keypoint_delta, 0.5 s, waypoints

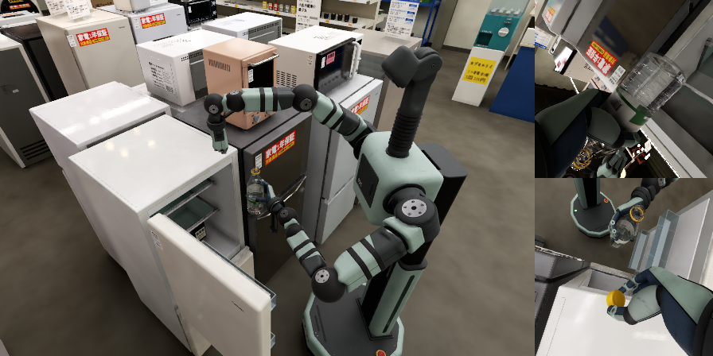R -178 644 975, -21 75 63, 23 66 -71, 15, tips 12 20 104, 13 58 105, 6 37 53, -9 36 47. L -68 784 876, -94 0 33, -33 0 -94, 46, tips 13 -14 104, 17 -77 106, 3 -68 105, -11 -70 102. Camera 1870, 0 63 77, 100 0 0

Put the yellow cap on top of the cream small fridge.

R413496549591539461548510487t501515497i502484496m500500500r500500500 L500500500505499515495499486t499486499i500504501m500508498r500502500
